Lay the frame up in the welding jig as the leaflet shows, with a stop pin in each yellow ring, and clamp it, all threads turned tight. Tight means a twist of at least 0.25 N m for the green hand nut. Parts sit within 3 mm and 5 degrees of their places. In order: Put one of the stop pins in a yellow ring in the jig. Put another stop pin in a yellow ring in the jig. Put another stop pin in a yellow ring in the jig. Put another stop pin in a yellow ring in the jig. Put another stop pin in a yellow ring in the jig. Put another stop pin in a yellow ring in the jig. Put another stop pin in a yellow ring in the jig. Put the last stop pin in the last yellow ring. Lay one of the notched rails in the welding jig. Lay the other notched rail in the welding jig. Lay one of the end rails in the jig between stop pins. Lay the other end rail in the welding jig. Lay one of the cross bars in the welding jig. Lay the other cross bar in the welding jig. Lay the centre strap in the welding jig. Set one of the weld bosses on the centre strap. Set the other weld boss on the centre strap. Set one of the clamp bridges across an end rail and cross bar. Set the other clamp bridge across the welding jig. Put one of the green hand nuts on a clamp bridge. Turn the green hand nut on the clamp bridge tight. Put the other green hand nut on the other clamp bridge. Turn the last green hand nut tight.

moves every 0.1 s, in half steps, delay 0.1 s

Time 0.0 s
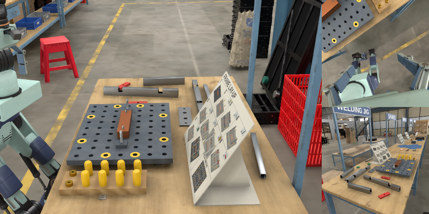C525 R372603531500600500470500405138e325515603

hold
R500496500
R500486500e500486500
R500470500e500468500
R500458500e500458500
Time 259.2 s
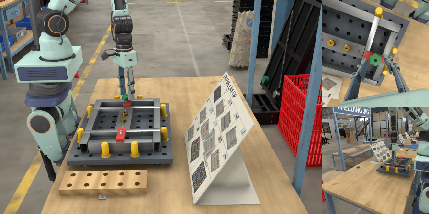C525 R464639596501600500444500583060e439504650

R579466509505498493500e502504508
R607486511506498492500
R622496514507498490500
R622500514507498490500
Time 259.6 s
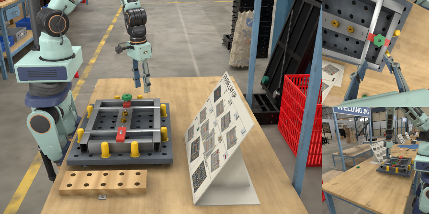C525 R485635599506600504442500582060e443507651

R620500513508498489500
R622500514506498487500e544538489
R622498514506500487500e543540491
R622500514506498487500e543542484
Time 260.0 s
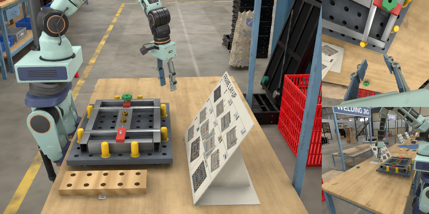C525 R508635602512599508441500581060e450514649

R623500515509498487500e542544478
R625500513509498487500
R625500513506498487500
R622500514506498487500
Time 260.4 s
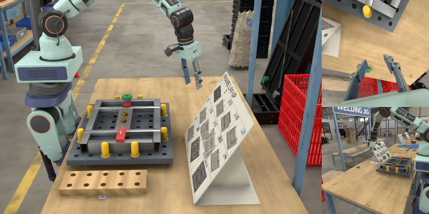C525 R538635605519597514440500580060e462527644

R622500514506500487500
R622502514507500486500
R616522512507498486500e541578458
R602548510506498487500
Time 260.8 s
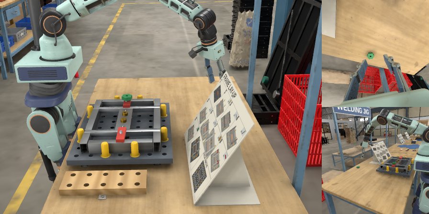C525 R563636609526595519439501579060e472542635

R574578505504500491500
R545592502
R523584502502502494500
R510566500
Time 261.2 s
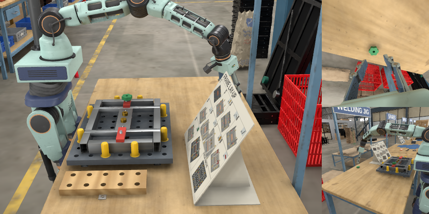C525 R574654610529593521439501579060e477560627

R503540499
R501520498
hold
R498502499
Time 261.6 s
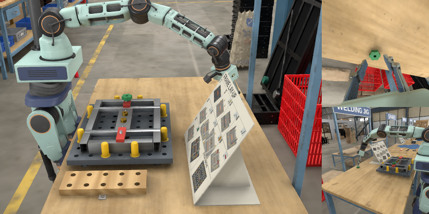C525 R575660610530593522439502579060e478563627

hold
hold
hold
R500508500500498500500
R498518499
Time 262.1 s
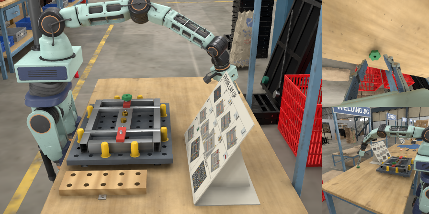C525 R575660610530593522438502579060e478564627

R498528499
R500532500
R500524500
R498512499501500503470
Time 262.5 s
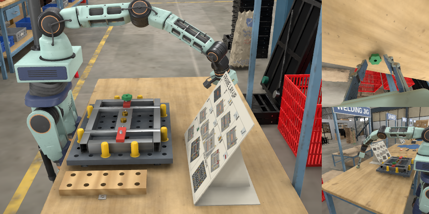C525 R574666610530593522438502579060e478567625

R500504500
R500502500500500500500
R500500500
hold
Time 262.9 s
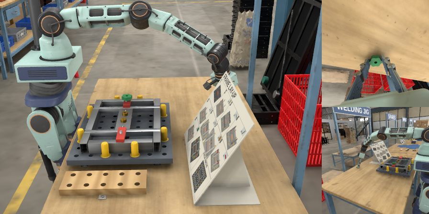C525 R574667610529593522438501579042e478568625

hold
R500498500
R500488500
R500472500
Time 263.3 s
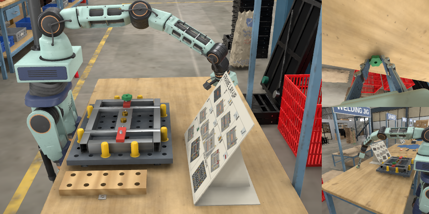C525 R574666610530593522438501579041e478568625

R495446497e496464517
R487426491
R470408479500498500500
R454404465
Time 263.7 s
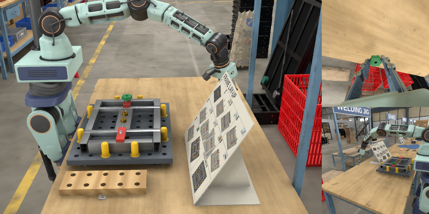C525 R572654608530593522438501579041e477560628

R434418452501498503500
R419434441501496503500
R412454434e471430492
R407468431499496502500e475442487
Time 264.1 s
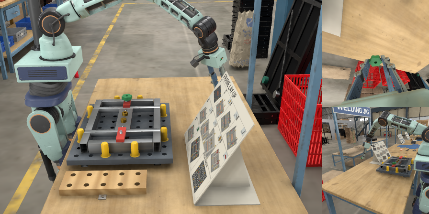C525 R558637597530593523437501577041e472539629

R402480427e475448480
R402488427501496503500e476456471
R402496427501496503500e481466465
R404500428501496503500e482470463
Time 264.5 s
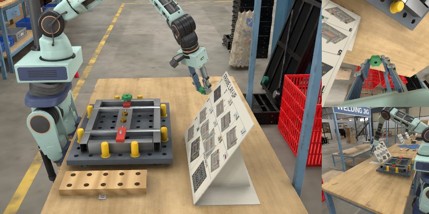C525 R537633582529593523435501576041e466527625

R402502427501496503500e484476460
R400500426499496502500e484480457
R402500427499496502500e483482454
R404500428e484488453
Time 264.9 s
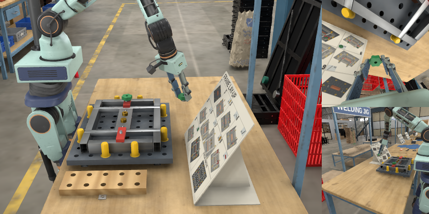C525 R513633564528593524433501574041e461520614

R402502427502496501500e485492448
R402502427e484496445
R404500428500496500500e484498445
R405502429499496502500
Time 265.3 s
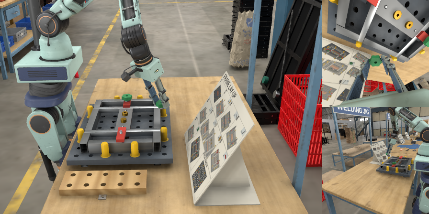C525 R491633548528593525431501572041e457519602

R405504429499496502500
R405506429
R406510432500498500500
R412514437500496500500
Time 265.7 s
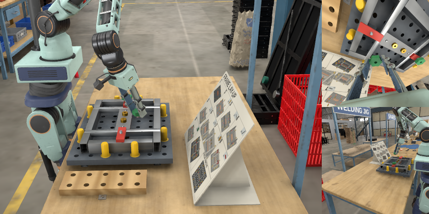C525 R473634534527593526429501571041e454520591

R433522449
R457528468e500526466
R482522487499500502500
R497512498
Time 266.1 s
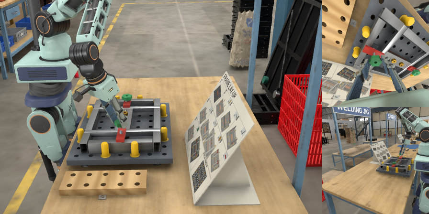C525 R460639525526593527428500569041e451525579

R501504498
hold
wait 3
R500502500
R501506498
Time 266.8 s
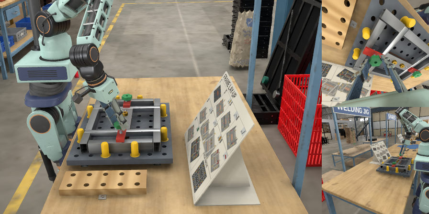C525 R460640525526593526428500569041e451526579

R501510498
R500510500
R500510500
R500510500
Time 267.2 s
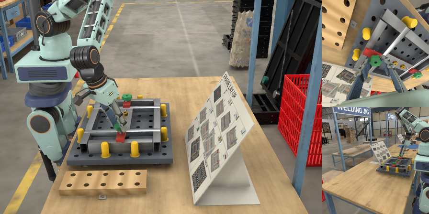C525 R460642525526593526428500569041e452527578

R500500500
hold
hold
hold
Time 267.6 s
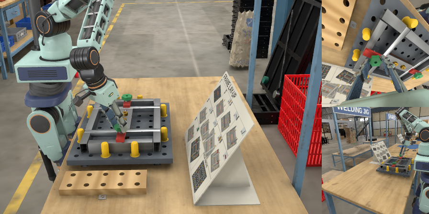C525 R460642525526593526428500569041e452527578

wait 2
R500500500500524500500
R499502502500546500500
R499502504500554500500
R499502504502556501500
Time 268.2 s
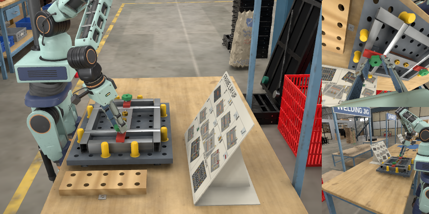C525 R460642525530593521441501581041e451525580

R499502504502554501500e507484529
R499502504500554500500
R499502504502554501500
R502504504501554506500
